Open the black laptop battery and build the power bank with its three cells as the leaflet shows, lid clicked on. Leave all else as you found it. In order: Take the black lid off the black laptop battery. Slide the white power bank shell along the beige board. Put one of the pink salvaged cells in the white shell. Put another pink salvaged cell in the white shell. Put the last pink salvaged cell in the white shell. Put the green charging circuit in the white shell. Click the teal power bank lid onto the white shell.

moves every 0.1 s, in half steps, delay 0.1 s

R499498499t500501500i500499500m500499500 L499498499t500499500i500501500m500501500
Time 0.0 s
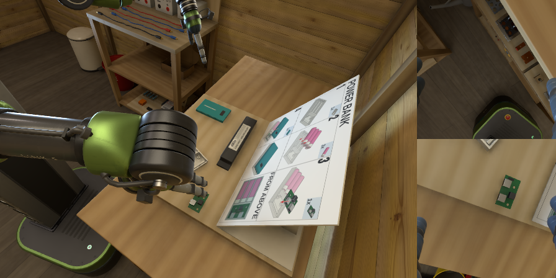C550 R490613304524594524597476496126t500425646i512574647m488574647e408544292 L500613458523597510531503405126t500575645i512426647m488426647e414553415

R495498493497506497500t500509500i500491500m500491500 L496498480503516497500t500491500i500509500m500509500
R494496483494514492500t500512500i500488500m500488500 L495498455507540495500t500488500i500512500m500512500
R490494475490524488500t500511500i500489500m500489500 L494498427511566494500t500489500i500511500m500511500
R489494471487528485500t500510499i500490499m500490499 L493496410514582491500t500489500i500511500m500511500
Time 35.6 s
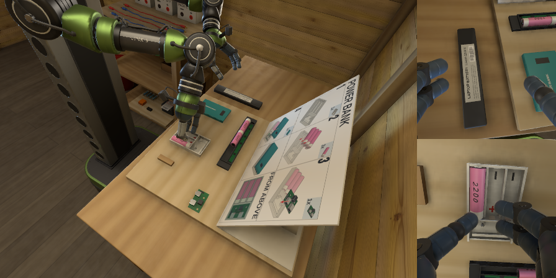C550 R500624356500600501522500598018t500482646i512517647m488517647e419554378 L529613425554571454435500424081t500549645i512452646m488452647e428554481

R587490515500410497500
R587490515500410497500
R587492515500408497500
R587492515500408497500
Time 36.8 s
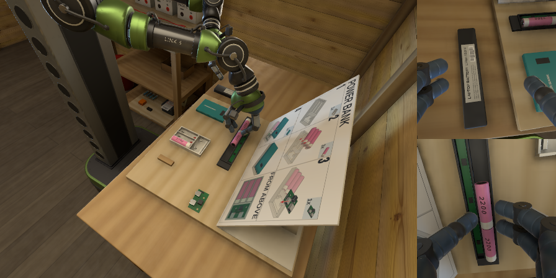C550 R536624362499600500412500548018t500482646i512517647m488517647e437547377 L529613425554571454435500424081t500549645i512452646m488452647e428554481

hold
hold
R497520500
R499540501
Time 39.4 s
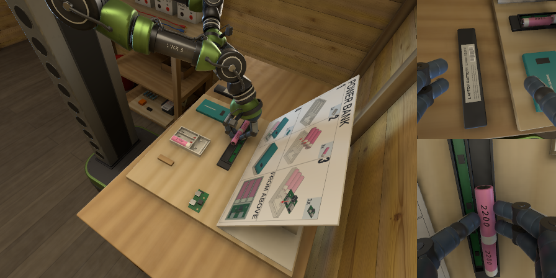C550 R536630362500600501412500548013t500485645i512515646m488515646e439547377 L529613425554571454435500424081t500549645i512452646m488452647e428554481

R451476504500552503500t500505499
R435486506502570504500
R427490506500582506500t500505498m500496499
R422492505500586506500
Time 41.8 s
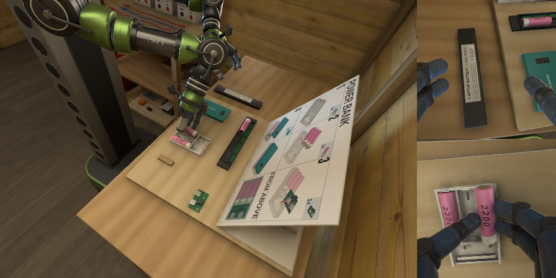C550 R496629364491599505547500588012t500486645i512515646m488515646e425552379 L529613425554571454435500424081t500549645i512452646m488452647e428554481

R506502497
R503500497497500494500
R500500497495500490500
R497502500492500488500
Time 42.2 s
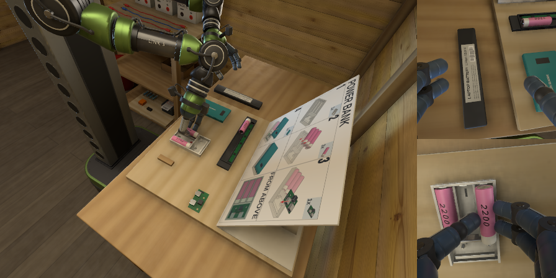C550 R497630364493600504547500588012t500485645i512515647m488515646e425552379 L529613425554571454435500424081t500549645i512452646m488452647e428554481

R496504502492500488500
R496506502494500489500
R496506502497500492500
hold
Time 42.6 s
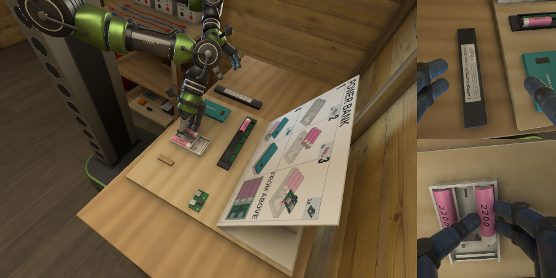C550 R497631364500600500547500588012t500485645i512515647m488515646e421553380 L529613425554571454435500424081t500549645i512452646m488452647e428554481

hold
hold
Rt500502499i500498499m500498499
Rt500501500i500500501m500500501
Rt500499500i500502500m500502500
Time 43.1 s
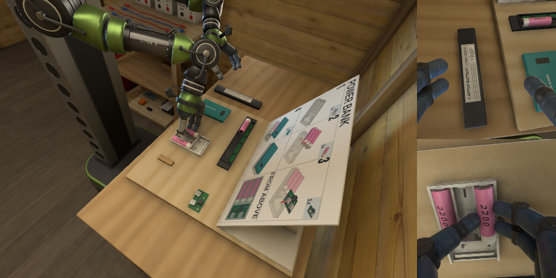C550 R497631364501600500547499588013t500485645i512515646m488515646e421553380 L529613425554571454435500424081t500549645i512452646m488452647e428554481

Rt500499500
R497490500m500501500
R497472500500498500500
R513460504500486500500i500501500
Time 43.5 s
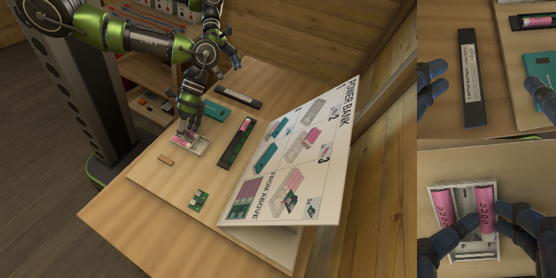C550 R497630364501600500547499588015t500484645i512516646m488516646e420553380 L529613425554571454435500424081t500549645i512452646m488452647e428554481

R537462510500462500500t500499500
R563472517499440501500
R580482522499422501500t500499500
R590488523499414499500
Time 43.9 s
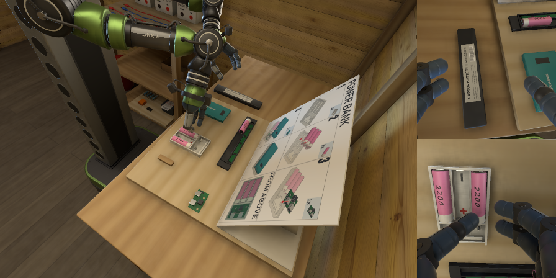C550 R503625366500600500526500597016t500483645i512517646m488516647e424552381 L529613425554571454435500424081t500549645i512452646m488452647e428554481

R592490524499410499500
R593490526500410497500
R592490524501410499500
R592492524501410499500
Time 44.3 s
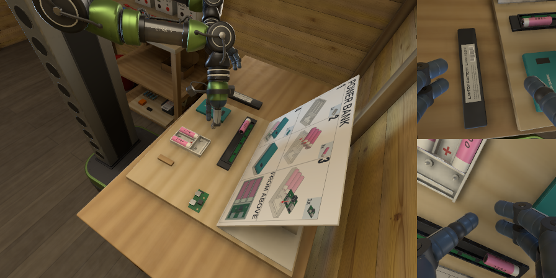C550 R519623370500600500475500597017t500483645i512517646m488516647e431550382 L529613425554571454435500424081t500549645i512452646m488452647e428554481

R593492523500410497500t500499501
R590492523500412497500
R586492522500418497500
R572498519500430497500
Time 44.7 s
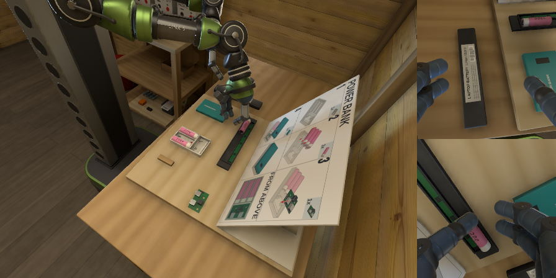C550 R535622374499600500430500572018t500482646i512517646m488516647e440546382 L529613425554571454435500424081t500549645i512452646m488452647e428554481

R552510515500450497500
R530516509501468499500
hold
R503504500
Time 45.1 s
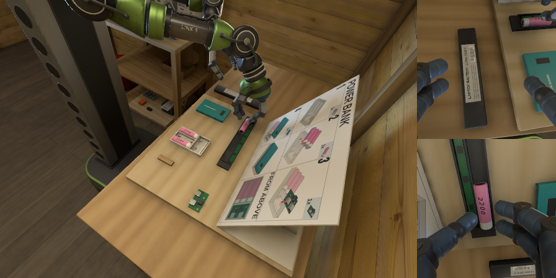C550 R544624376500600500413500549018t500482646i512517646m488516647e446543382 L529613425554571454435500424081t500549645i512452646m488452647e428554481

hold
hold
hold
hold
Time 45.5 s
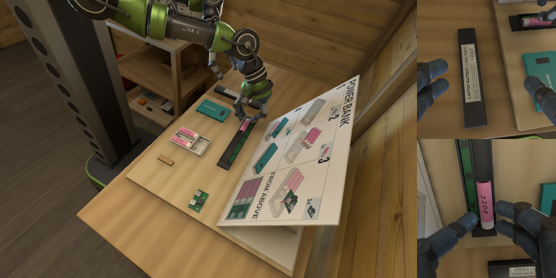C550 R544624376500600500412500548018t500482646i512517646m488516647e446543382 L529613425554571454435500424081t500549645i512452646m488452647e428554481

R497522500
R499542501
R499550501
R500540500
R497524500
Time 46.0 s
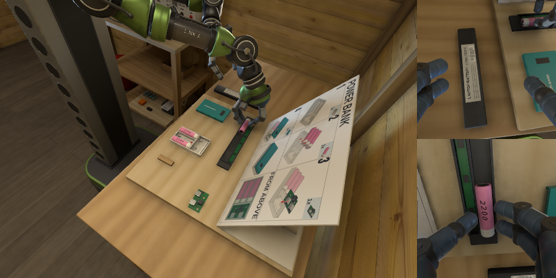C550 R544629376500600500412500548018t500482646i512517646m488516647e449541382 L529613425554571454435500424081t500549645i512452646m488452647e428554481

hold
hold
Rt500499500
Rm500501500
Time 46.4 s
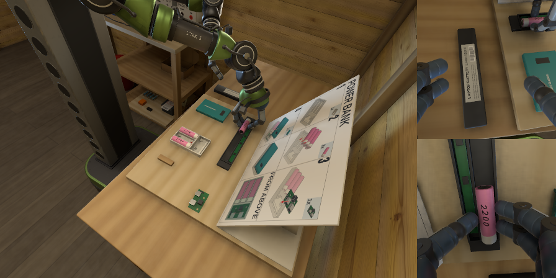C550 R544632376500600500412500548017t500482646i512517646m488517647e450540382 L529613425554571454435500424081t500549645i512452646m488452647e428554481

hold
Rt500504500i500495500m500495500
R494502500m500495500
Rt500504500
R496502499t500499500i500494500m500494500
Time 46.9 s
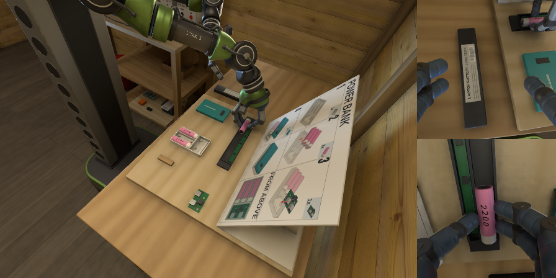C550 R544632377500600500412500548013t500484645i512515647m488515647e450540382 L529613425554571454435500424081t500549645i512452646m488452647e428554481

Rt500502499i500498499m500498499
R499500499t500506498i500496498m500496498
R499498499
R499496499
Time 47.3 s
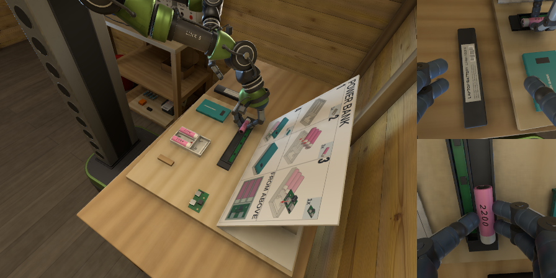C550 R544632377500600500412500548012t500485645i512515647m488514647e450540382 L529613425554571454435500424081t500549645i512452646m488452647e428554481

R497490500m500495498
R496482499i500495498
R493472499500504500500
R489462498500508500500
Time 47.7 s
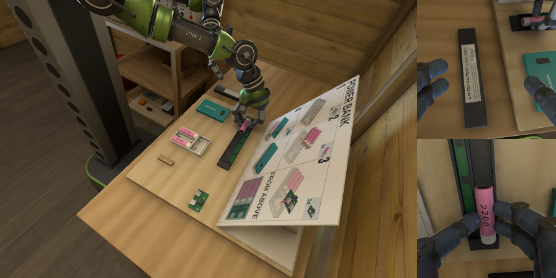C550 R544630376500600500412500548012t500485645i512514646m488514646e448541382 L529613425554571454435500424081t500549645i512452646m488452647e428554481

R474462493500520500500
R451472485501540501500
R430484476502562504500
R412490471500578506500
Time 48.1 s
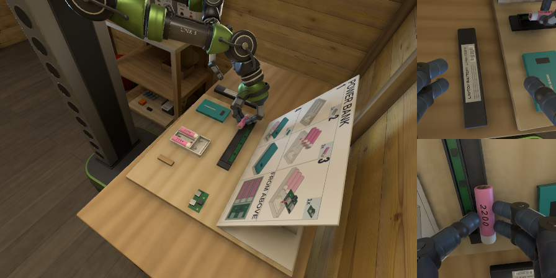C550 R539625375500600501420499560012t500485645i512514646m488514646e441545382 L529613425554571454435500424081t500549645i512452646m488452647e428554481

R405490467500586506500
R401490466499588507500
R399492465499590507500
R398492466498590509500
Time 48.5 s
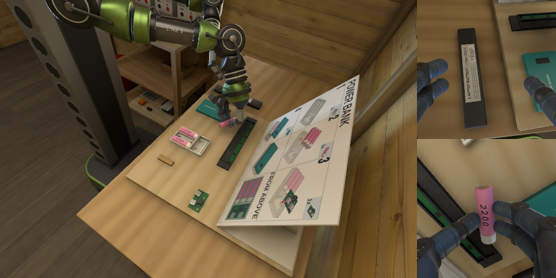C550 R526624370498600502452497587012t500485645i512514646m488514646e434549381 L529613425554571454435500424081t500549645i512452646m488452647e428554481

R399492468498590509500
R399492468499588510500
R402492468498586511500
R408492470498582511500
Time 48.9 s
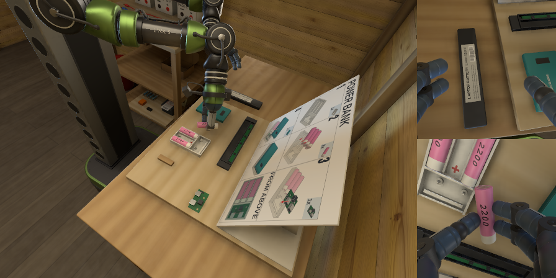C550 R507622364495600504508497600012t500485645i512514646m488514646e425552379 L529613425554571454435500424081t500549645i512452646m488452647e428554481

R422500475496568510500
R443512483497550506500
R463520490499530504500
R481514494500516503500
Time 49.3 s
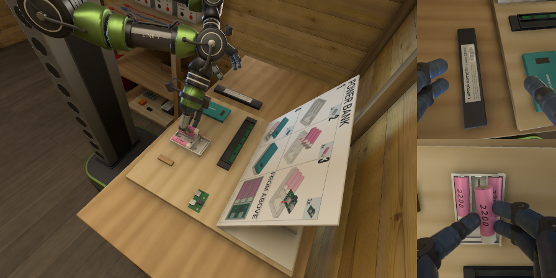C550 R495623360492600505544499590012t500485645i512514646m488514646e422553378 L529613424554571454435500424081t500549645i512452646m488452647e428554481

R491506498
hold
hold
R499510501
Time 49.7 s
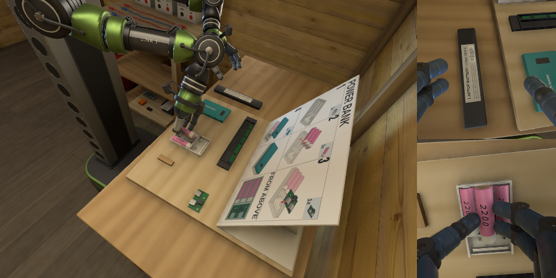C550 R494625360491599505548500588012t500485645i512514646m488514646e422553378 L529613425554571454435500424081t500549645i512452646m488452647e428554481

R497522500
R497526500
R499522499
R501514499
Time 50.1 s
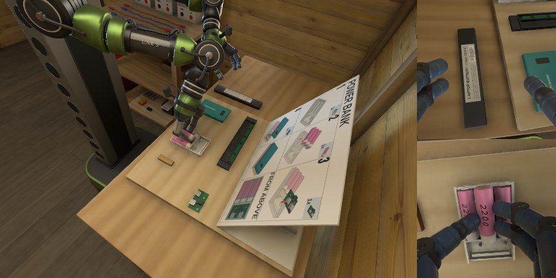C550 R494628360491599505548500588012t500485645i512514646m488514646e423553378 L529613425554571454435500424081t500549645i512452646m488452647e428554481

R503508497
R503504497499500499500
R503502497497500497500
R501502499494500492500i500496499m500497499
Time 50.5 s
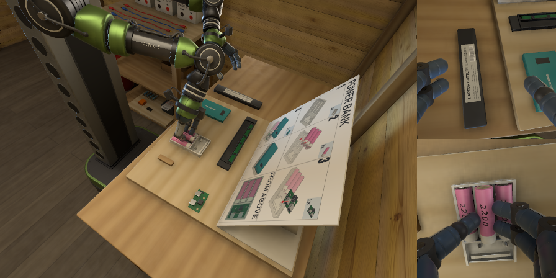C550 R494629359492600505548500588012t500485645i512514646m488514646e424552378 L529613425554571454435500424081t500549645i512452646m488452647e428554481

R500502500492500488500
R496502502494500486500
R496502502495500487500
R497502500497500492500
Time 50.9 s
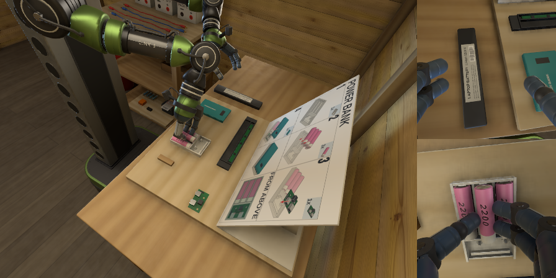C550 R495630359498600501548500588012t500485645i512514646m488514646e420553378 L529613425554571454435500424081t500549645i512452646m488452647e428554481

hold
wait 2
R497498500
hold
hold
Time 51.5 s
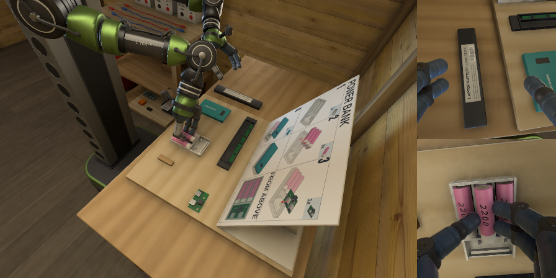C550 R494630359500600500548500588012t500485645i512514646m488514646e419554378 L529613425554571454435500424081t500549645i512452646m488452647e428554481

hold
Rt500503499i500498500m500498500
Rt500501500i500499500m500499500
R500500500t500499500i500501500m500501500
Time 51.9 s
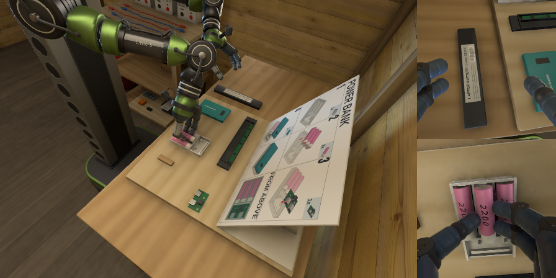C550 R494629359500600500548500588012t500485645i512514647m488514647e419554378 L529613425554571454435500424081t500549645i512452646m488452647e428554481

Rt500497500i500503500m500503500
Rt500496500i500504500m500504500
Rt500492500i500508500m500508500
R497500500t500482500i500518500m500518500
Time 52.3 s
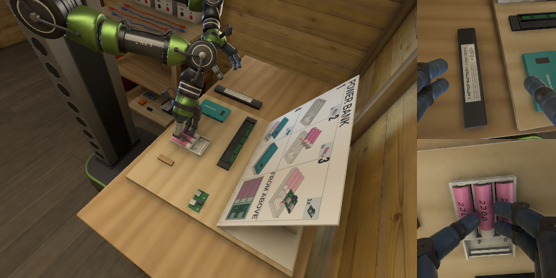C550 R495629359500600500548500588015t500484645i512516646m488516646e419554378 L529613425554571454435500424081t500549645i512452646m488452647e428554481

Rt500479500i500520500m500521500
Rt500478500i500520500m500521500
Rt500488500i500511500m500509500
Rt500501501i500500501m500499501
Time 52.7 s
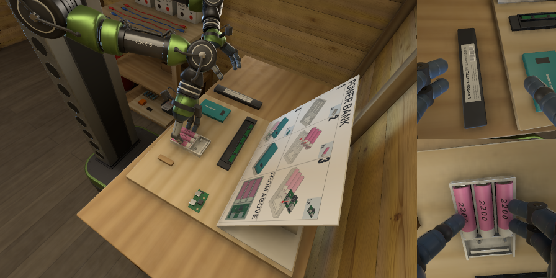C550 R495630359500600500548500588055t500463645i512535646m488536646e419554378 L529613425554571454435500424081t500549645i512452646m488452647e428554481

Rt500506501i500495501m500494501
R497492500
R497476500
R501464484i500498500
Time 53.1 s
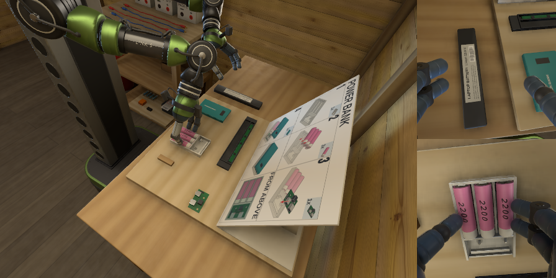C550 R495629359500600500548500588049t500467645i512533647m488532647e419554378 L529613424554571454435500424081t500549645i512452646m488452647e428554481

R509462449500498500500
R517472407
R526482374
R529488356497498500500
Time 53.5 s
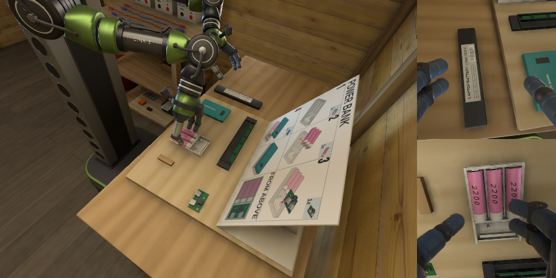C550 R496624350500600501547499588046t500468645i512531647m488531647e421553376 L529613425554571454435500424081t500549645i512452646m488452647e428554481

R529492347
R527492349499496499500
R526492359
R523496377
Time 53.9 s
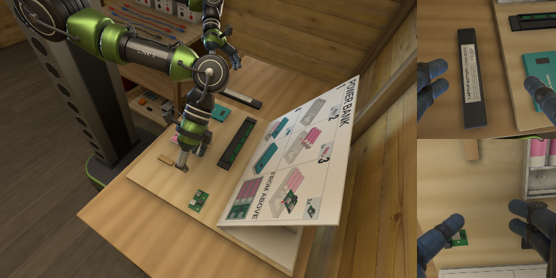C550 R502623325500600501546499589046t500468645i512531647m488531647e431549367 L529613424554571454435500424081t500549645i512452646m488452647e428554481

R517508410
R509516443
R503516473
hold
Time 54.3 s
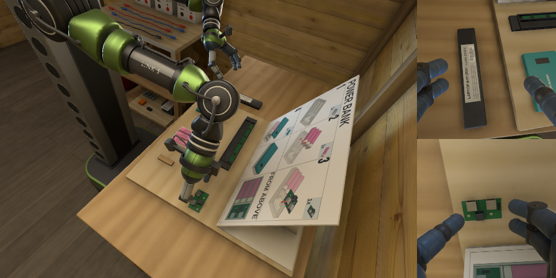C550 R505624310500600501546499589046t500468645i512531647m488531647e437545360 L529613424554571454435500424081t500549645i512452646m488452647e428554481

hold
hold
R499516501
R499534501
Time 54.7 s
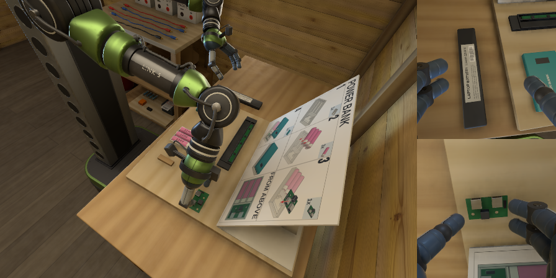C550 R505625309500600500546500589046t500468645i512531647m488531647e437545360 L529613424554571454435500424081t500549645i512452646m488452647e428554481

R499542501
R499538501
R499530501
R499524501
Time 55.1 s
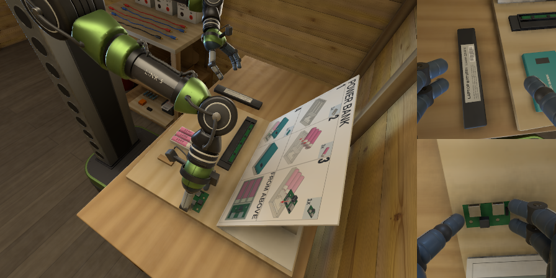C550 R505632309500600500546500589046t500468645i512531647m488531647e440543359 L529613424554571454435500424081t500549645i512452646m488452647e428554481

hold
hold
hold
hold
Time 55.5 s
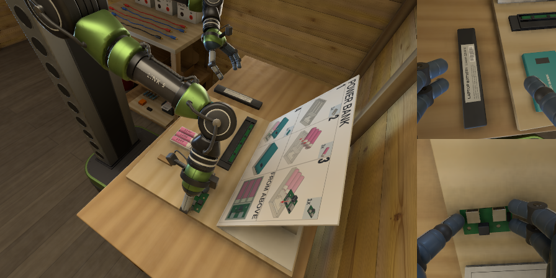C550 R505634309501600500546500589046t500468645i512531647m488531647e441542359 L529613425554571454435500424081t500549645i512452646m488452647e428554481

R497502500499500501500t500505500i500495500m500495500
R497504500
Rt500505500
Rt500501500i500494500m500494500
